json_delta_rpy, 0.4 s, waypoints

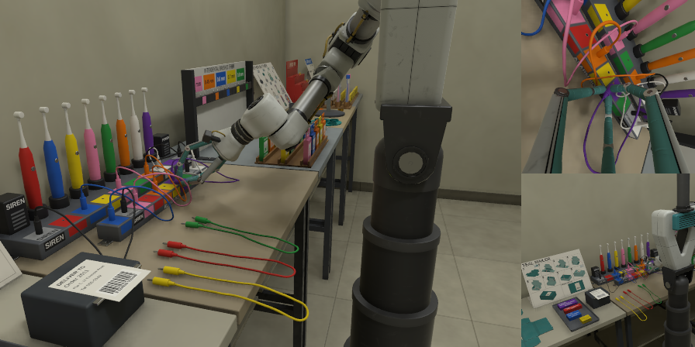R 530 -256 48, 78 -1 -63, 31 -87 39, 10, tips 0 -11 198, 10 5 199, -9 6 198. Base. Camera 45 644 391, 28 -91 -31, -96 -29 -1

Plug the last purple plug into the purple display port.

{"arm": {"position": {"x": -41.2, "y": -1.9, "z": 20.0}, "rotation": {"roll": 0.0, "pitch": 0.1, "yaw": 0.0}, "grip": 0.00, "thumb": {"thumb_x": 0.0, "thumb_y": 5.9, "thumb_z": -2.0}, "index": {"index_x": -8.6, "index_y": -4.3, "index_z": -3.1}, "middle": {"middle_x": 7.9, "middle_y": -6.2, "middle_z": -3.9}}, "base": {"forward": 0.0, "left": -0.5, "turn_left": 0.0}}
